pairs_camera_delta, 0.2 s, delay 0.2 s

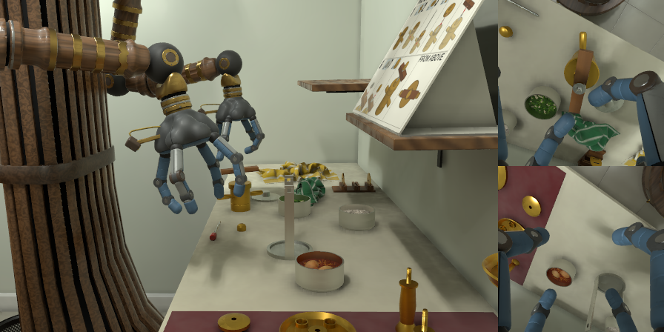R -88 63 943, 30 95 5, 30 -14 94, 121, tips 0 -71 179, 69 0 179, 0 70 179, -71 0 179. L -28 -39 1473, 12 98 16, -92 4 40, 33, tips 0 27 163, 143 0 160, 0 -26 163, -146 0 158. Camera 1209, -2 -98 -19

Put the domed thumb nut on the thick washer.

R: position x=+7 y=+7 z=+39 rotation rx=+2.1 ry=+3.3 rz=+2.2 grip=-30 thumb thumb_x=+0 thumb_y=+16 thumb_z=+0 index index_x=-17 index_y=+0 index_z=+0 middle middle_x=+0 middle_y=-17 middle_z=+0 ring ring_x=+16 ring_y=+0 ring_z=+0 | L: position x=+12 y=-22 z=+75 rotation rx=+3.2 ry=-0.1 rz=-2.3 grip=-1 thumb thumb_x=+0 thumb_y=+0 thumb_z=+0 index index_x=+3 index_y=+0 index_z=-3 middle middle_x=+0 middle_y=+0 middle_z=+0 ring ring_x=+1 ring_y=+0 ring_z=+0
